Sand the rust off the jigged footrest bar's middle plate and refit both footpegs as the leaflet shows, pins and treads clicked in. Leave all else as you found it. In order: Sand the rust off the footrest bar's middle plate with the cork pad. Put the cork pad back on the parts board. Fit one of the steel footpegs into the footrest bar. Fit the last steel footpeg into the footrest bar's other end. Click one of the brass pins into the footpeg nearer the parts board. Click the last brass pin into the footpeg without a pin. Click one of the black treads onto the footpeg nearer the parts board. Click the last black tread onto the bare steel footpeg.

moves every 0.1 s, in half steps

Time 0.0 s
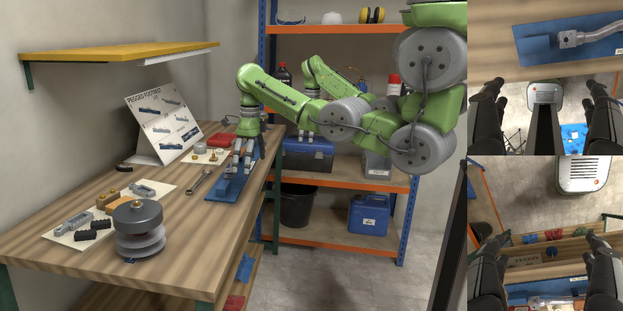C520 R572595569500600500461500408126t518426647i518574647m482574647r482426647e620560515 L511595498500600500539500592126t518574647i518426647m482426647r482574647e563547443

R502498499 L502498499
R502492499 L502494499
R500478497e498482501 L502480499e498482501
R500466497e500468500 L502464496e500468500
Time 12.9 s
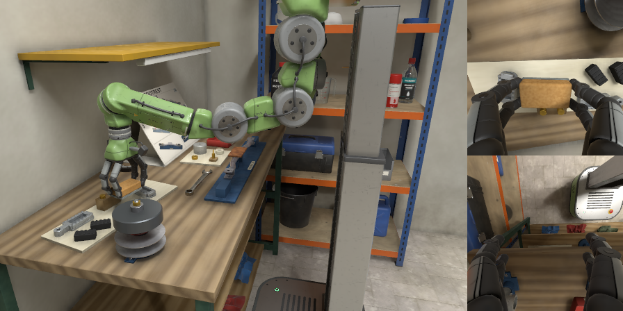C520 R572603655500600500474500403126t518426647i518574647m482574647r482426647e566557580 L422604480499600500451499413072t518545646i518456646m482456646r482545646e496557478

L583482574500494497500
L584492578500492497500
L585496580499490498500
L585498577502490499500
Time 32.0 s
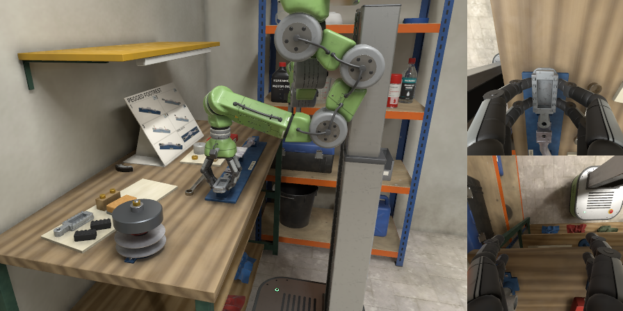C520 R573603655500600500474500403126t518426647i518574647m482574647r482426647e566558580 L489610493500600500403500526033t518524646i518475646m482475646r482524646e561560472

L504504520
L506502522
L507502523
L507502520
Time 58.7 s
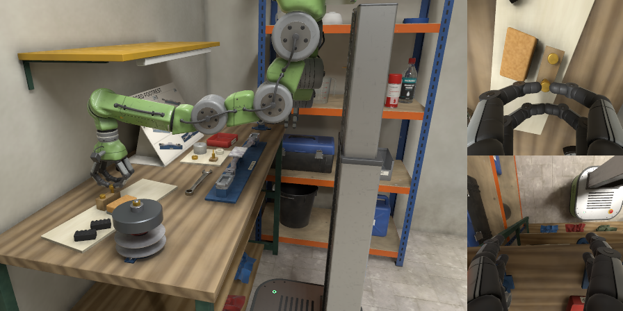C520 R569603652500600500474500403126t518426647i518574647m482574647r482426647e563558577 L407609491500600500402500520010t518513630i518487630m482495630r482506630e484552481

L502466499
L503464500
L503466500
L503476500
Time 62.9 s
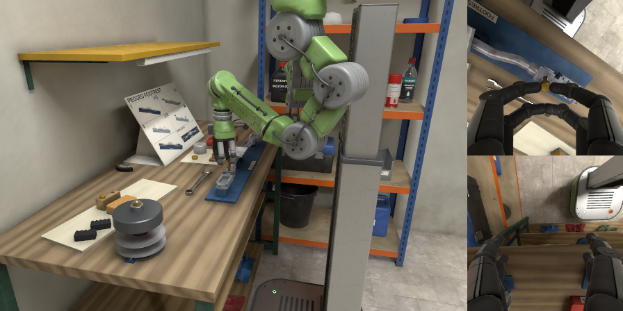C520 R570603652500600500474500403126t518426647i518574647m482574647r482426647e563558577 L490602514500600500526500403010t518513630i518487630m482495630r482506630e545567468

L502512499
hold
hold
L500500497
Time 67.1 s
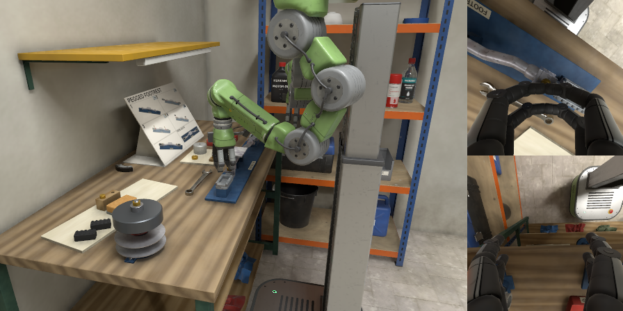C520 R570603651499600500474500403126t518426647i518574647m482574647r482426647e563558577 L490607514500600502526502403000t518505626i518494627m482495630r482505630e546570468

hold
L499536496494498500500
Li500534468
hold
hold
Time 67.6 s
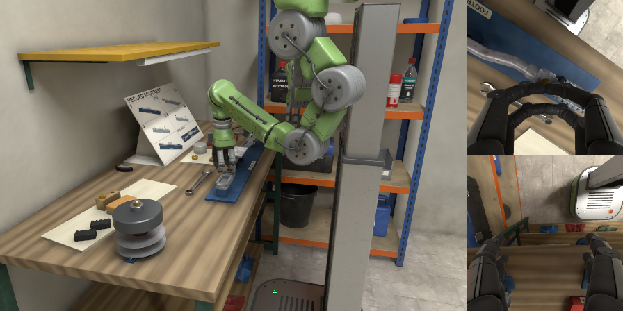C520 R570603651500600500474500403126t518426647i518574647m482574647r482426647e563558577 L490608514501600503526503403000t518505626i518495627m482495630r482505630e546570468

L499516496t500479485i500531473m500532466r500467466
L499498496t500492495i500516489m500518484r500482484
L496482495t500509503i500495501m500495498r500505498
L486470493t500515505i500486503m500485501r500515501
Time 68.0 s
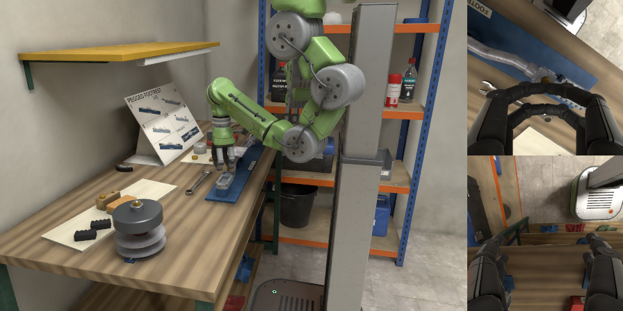C520 R569603652500600500474500403126t518426647i518574647m482574647r482426647e563558577 L489605514501600500526500404000t518509628i518494628m482494628r482507629e546569468

L456468480m500486502
L423478466498502501500t500508501r500511502
L401490456498504501500r500504500
L392498456500506503500i500498500
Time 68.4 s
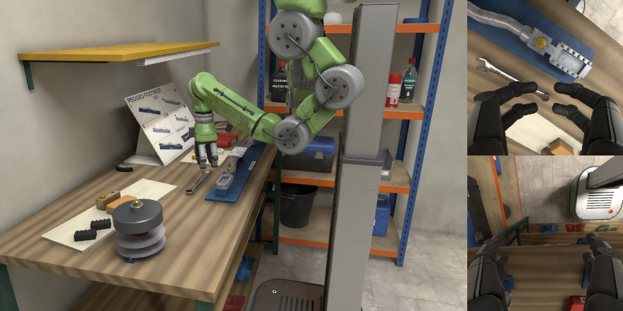C520 R570603652500600500474500403126t518426647i518574647m482574647r482426647e563558577 L474602507501600500525500403022t518520630i518481631m482481631r482519631e539565474

L388502454500508503500
L390506455500508500500
L392506456500508500500
L392506456500508503500
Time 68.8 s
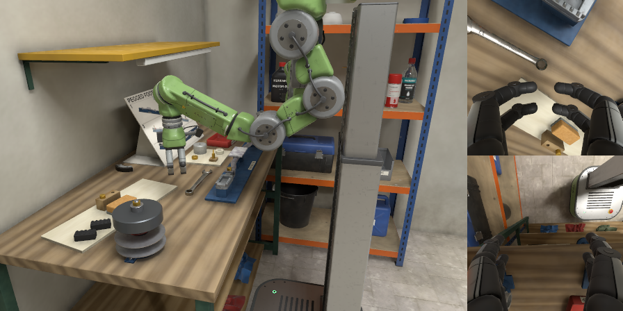C520 R569603652500600500474500403126t518426647i518574647m482574647r482426647e563558577 L451603499501600500519500402023t518520630i518481631m482481631r482519630e523564479

L392506456500510503500
L392508456500510503500
L394508454500508503500
L392506456500508503500
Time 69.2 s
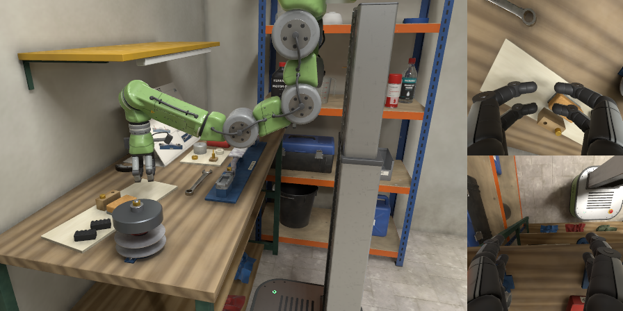C520 R569603652500600500474500403126t518426647i518574647m482574647r482426647e563558577 L429605490501600500513500401023t518520630i518481631m482481631r482519630e504562480

L392506456500508503500
L392506456500508503500
L395506456500508503500
L402504458501506504500
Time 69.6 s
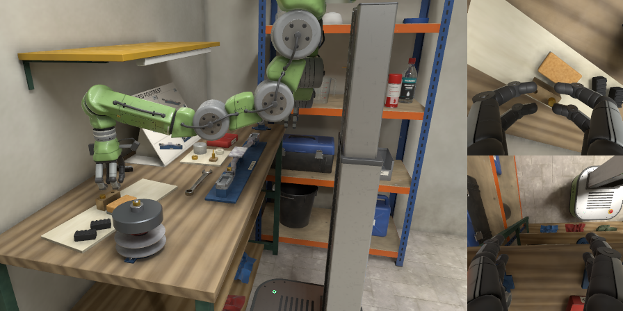C520 R569603652500600500474500403126t518426647i518574647m482574647r482426647e563558577 L407606481502600500507500400023t518520630i518481631m482481631r482519630e484555478

L424504468
L449502478
L477500491
hold
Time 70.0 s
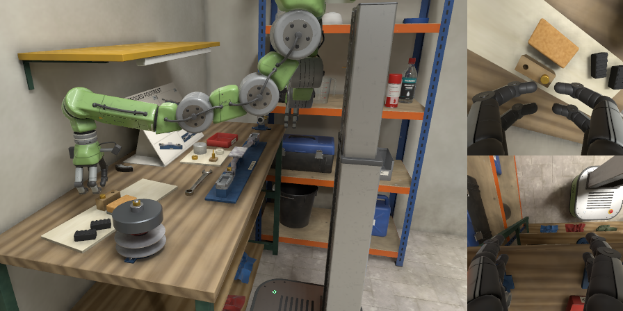C520 R569603651500600500474500403126t518426647i518574647m482574647r482426647e563558577 L397607477501600500507500400023t518520630i518481631m482481631r482519630e474549476

hold
hold
L501514502e497516503
L501528502
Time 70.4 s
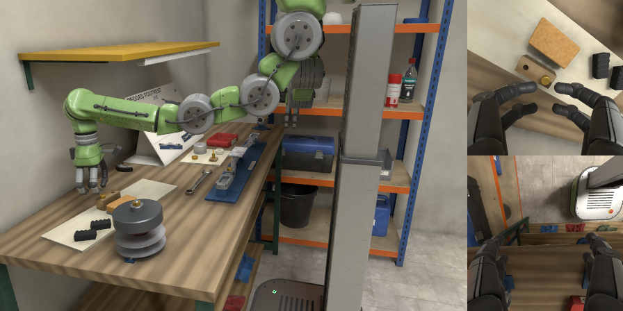C520 R570603652500600500474500403126t518426647i518574647m482574647r482426647e563558577 L398609478500600500507500400023t518520630i518481631m482481631r482519630e474550476

L503532500
L502522499498502501500
L504516499
hold
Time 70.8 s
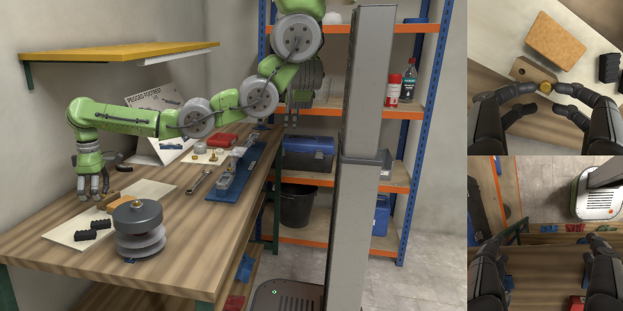C520 R569603652500600500474500403126t518426647i518574647m482574647r482426647e563559577 L398613478500600500506500400023t518520630i518481631m482481631r482519630e475553476

hold
hold
Lt500496500i500503500m500503500r500497500
Lt500494500i500505500m500505500r500495500
Li500505500m500505500
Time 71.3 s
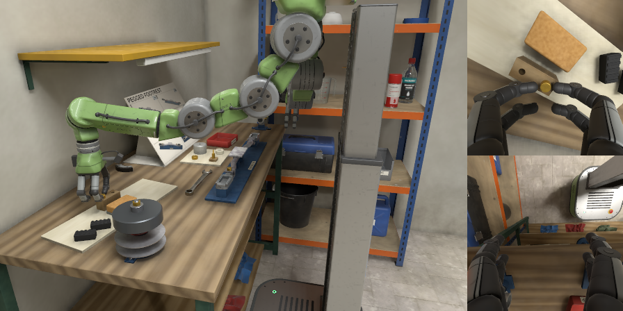C520 R569603652500600500474500403126t518426647i518574647m482574647r482426647e563559577 L398613478500600500506500400018t518517630i518483631m482483631r482517630e475553476

L500498500t500497500i500505500m500505500r500495500
Lt500497500i500505500m500505500r500495500
Lt500502500i500500499m500505500r500495500
Li500499499m500505500r500495500
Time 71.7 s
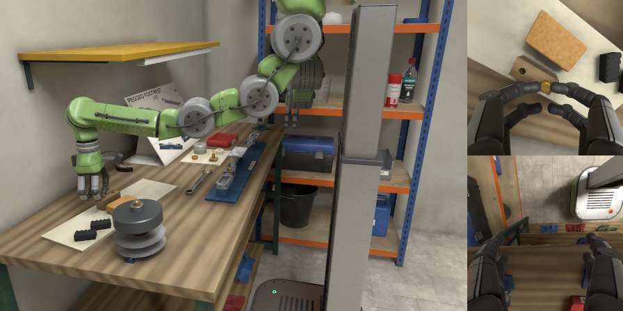C520 R569603652500600500474500403126t518426647i518574647m482574647r482426647e563559577 L397613478500600500506500400012t518515631i518486631m482489631r482511631e475553476

Lm500505500r500495500
Lm500505500r500495500
Lt500498500i500501500m500501499r500499500
Lt500495498i500506498m500505497r500496497
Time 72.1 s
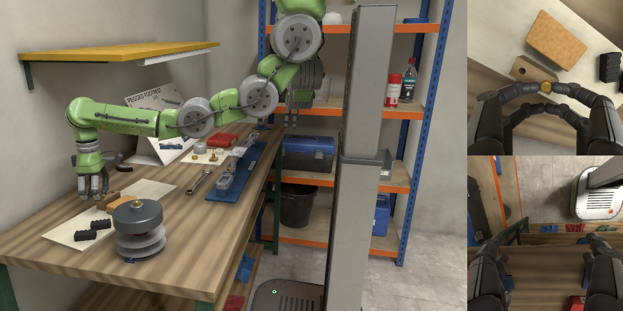C520 R569603652500600500474500403126t518426647i518574647m482574647r482426647e563559577 L397613478500600500506500400014t518515631i518485630m482493631r482507631e475553476

Lt500497500i500502500m500503499r500497499
Lm500502499r500498499
Lt500496498i500505497m500505497r500494497
Lt500493496i500509495m500510494r500490494
Lt500492496i500511494m500511493r500489493
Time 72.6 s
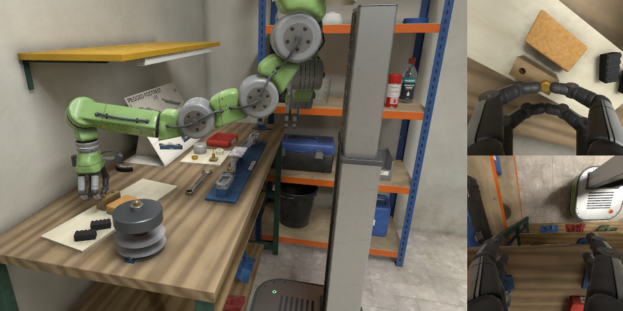C520 R569603652500600500474500403126t518426647i518574647m482574647r482426647e563559577 L397613478500600500506500400010t518513630i518487630m482494630r482506630e475553476

Lt500492496i500511494m500512493r500489493
L502490499
L502482499i500512494
L502476499
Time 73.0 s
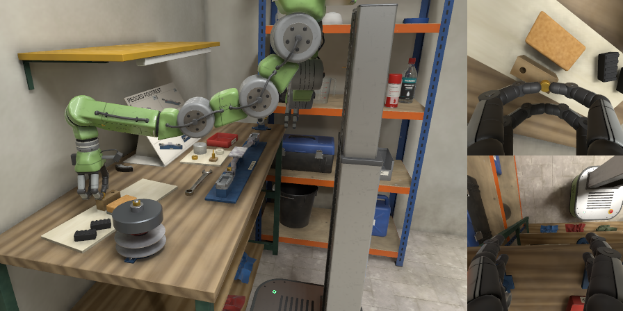C520 R569603652500600500474500403126t518426647i518574647m482574647r482426647e563559577 L397612478500600500506500400010t519513630i518486630m482494630r482506630e475553476

L503474500
L503468500
L503466500
L502466499
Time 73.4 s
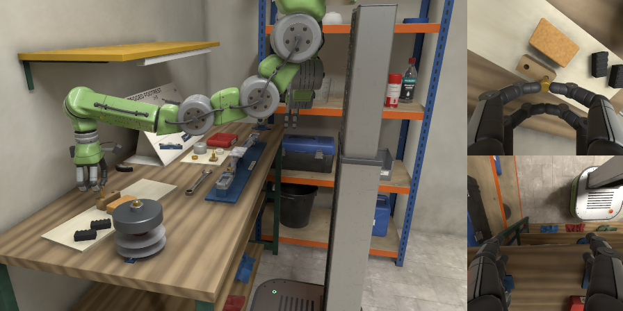C520 R569603652500600500474500403126t518426647i518574647m482574647r482426647e563559577 L397606478500600500506500400010t519513630i518487630m482494630r482506630e474551476

L503470497
L502480499
hold
L503498500
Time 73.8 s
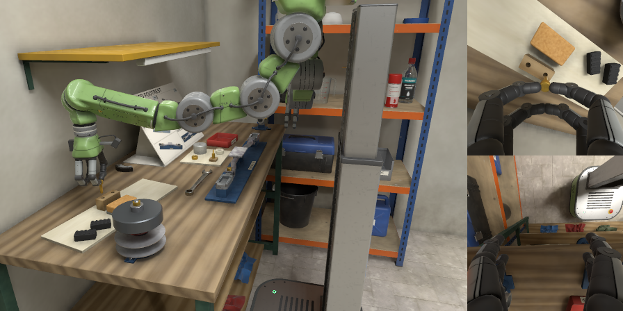C520 R569603652500600500474500403126t518426647i518574647m482574647r482426647e563559577 L397602478500600500506500400010t519513630i518487630m482494630r482506630e474549476

hold
L504498502
L511498506
L523498514
L545496530
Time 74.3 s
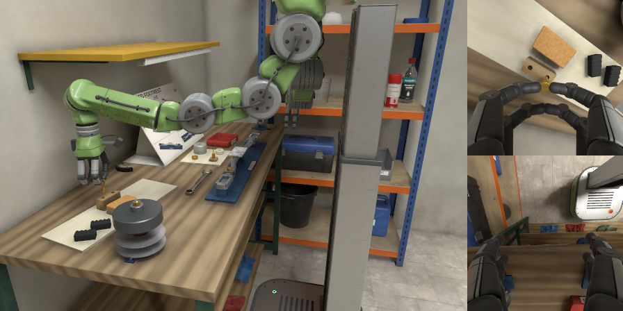C520 R569603652500600500474500403126t518426647i518574647m482574647r482426647e563559577 L399602479500600500506500400010t519513630i518487630m482494630r482506630e476551477

L565496544500504500500
L581496557500508500500
L589494563502512499500
L591494564500514497500
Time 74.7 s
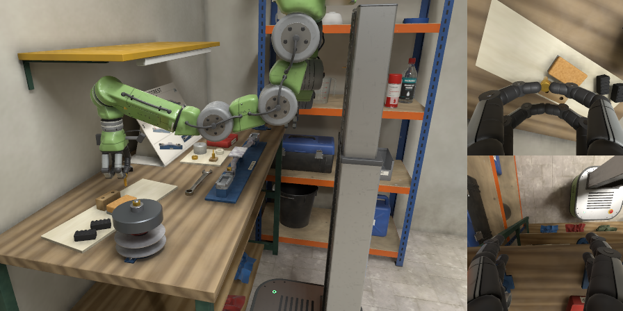C520 R570603652500600500474500403126t518426647i518574647m482574647r482426647e563559577 L414601490499600500501500400010t519513630i518487630m482494630r482506630e489557481

L591496564500516497500
L591498564500518497500
L591496564500518497500
L592496566500518497500
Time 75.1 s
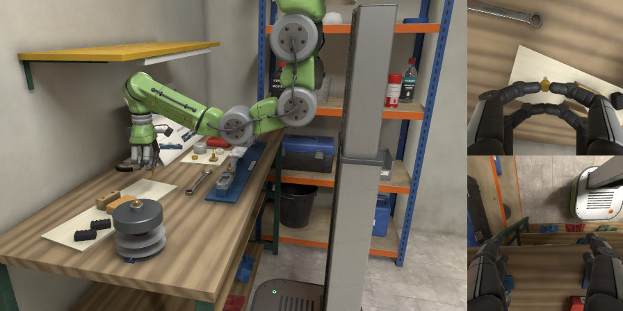C520 R569603652500600500474500403126t518426647i518574647m482574647r482426647e563559577 L433600503500600500489500401010t519513630i518487630m482494630r482506630e504561484

L592496566502518499500
L592496566502520499500
L591496564500520500500
L591496564500518497500
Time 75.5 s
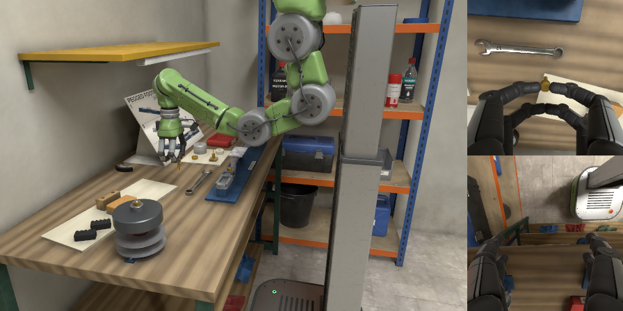C520 R570603652500600500474500403126t518426647i518574647m482574647r482426647e563559577 L451599516499600500476499403010t519513630i518487630m482494630r482506630e517563485

L592498566500518497500
L591498564500518497500
L591496564502518499500
L589496566502518499500
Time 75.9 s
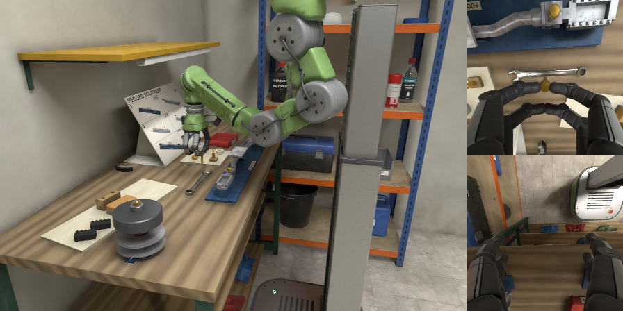C520 R569603652500600500474500403126t518426647i518574647m482574647r482426647e563559577 L470599530499600499464499407010t519513630i518487630m482494630r482506630e526563484

L589496569502518499500
L583496574500520497500
L578496578502518499500
L572498586502518499500
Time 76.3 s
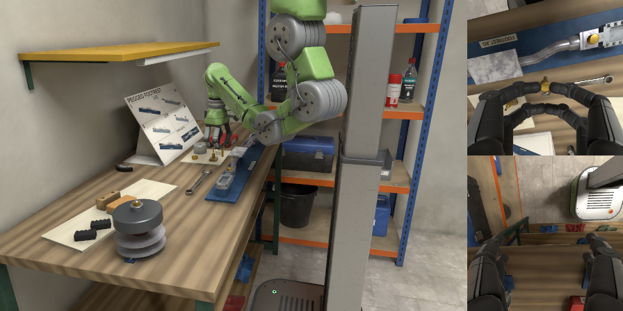C520 R570603652500600500474500403126t518426647i518574647m482574647r482426647e563559577 L487598545499600499452499412010t519513630i518487630m482494630r482506630e529563487

L567498590502518499500
L560498593502518499500
L554498596502518499500
L547498600502520499500
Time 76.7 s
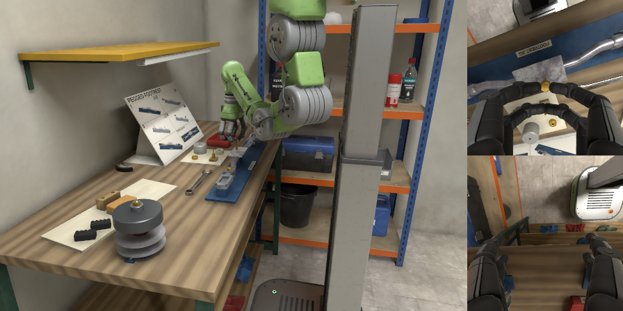C520 R570603652500600500474500403126t518426647i518574647m482574647r482426647e563559577 L499598564499600499441499419010t519513630i518487630m482494630r482506630e527563498

L543498601502518499500
L540498603502516499500
L538498605503514500500
L535496605503512500500
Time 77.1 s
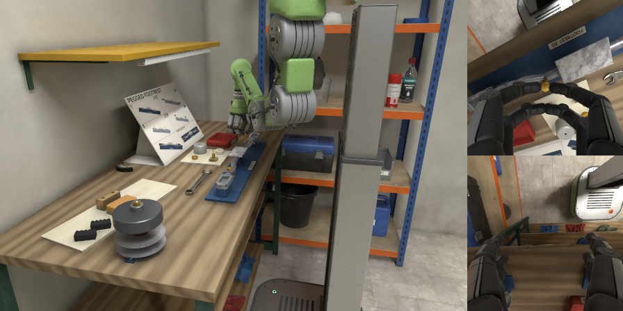C520 R570603652500600500474500403126t518426647i518574647m482574647r482426647e563559577 L508598585500600499432499426010t519513630i518487630m482494630r482506630e526561516

L535498602503508500500
L532498592
L527500577504502499500
L518502551
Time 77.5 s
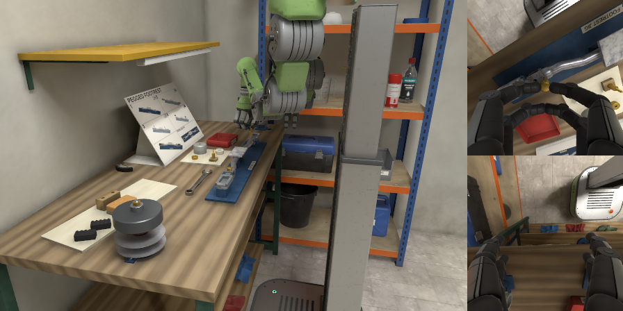C520 R570603652500600500474500403126t518426647i518574647m482574647r482426647e563559577 L514599604500600499430499429010t519513630i518487630m482494630r482506630e527557532

L510504526
L502504509
L501502502
L500502497
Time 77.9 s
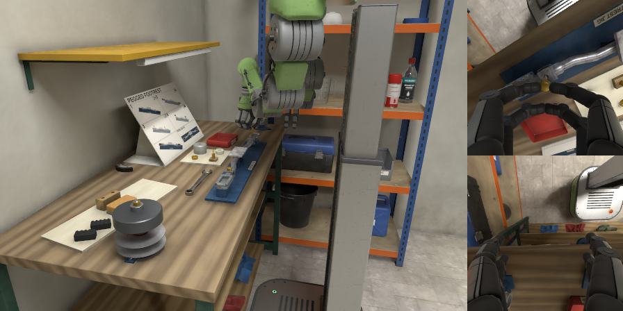C520 R569603652500600500474500403126t518426647i518574647m482574647r482426647e563559577 L516600608500600500429500429010t519513630i518487630m482494630r482506630e527556534

Le503460495
Le502460496
L502498499
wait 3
L502496496
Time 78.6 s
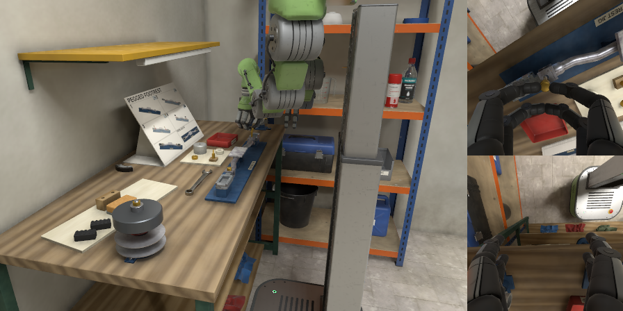C520 R570603652500600500474500403126t518426647i518574647m482574647r482426647e563559577 L516600608500600500429500429010t519513630i518487630m482494630r482506630e527556534

Le502458496
Le502458496
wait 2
L500500497
L500502497
